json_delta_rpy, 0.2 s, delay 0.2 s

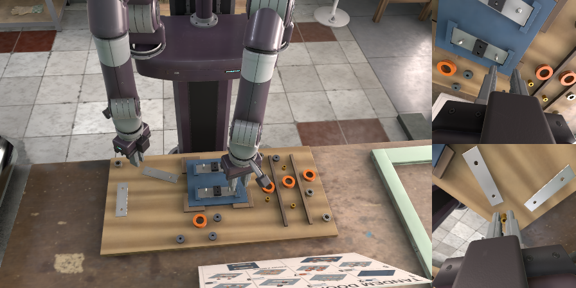R 350 -224 92, -1 -2 -100, 81 -58 1, 11. L 449 56 88, 0 0 -100, -27 96 0, 26. Base. Camera 938 -75 899, -61 8 -79, 10 100 3

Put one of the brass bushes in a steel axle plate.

{"right": {"position": {"x": 0.9, "y": 44.6, "z": -0.1}, "rotation": {"roll": -0.6, "pitch": 0.4, "yaw": 8.6}, "grip": 0.00}, "left": {"position": {"x": 13.3, "y": 41.9, "z": -4.4}, "rotation": {"roll": 0.1, "pitch": 0.1, "yaw": 13.3}}}
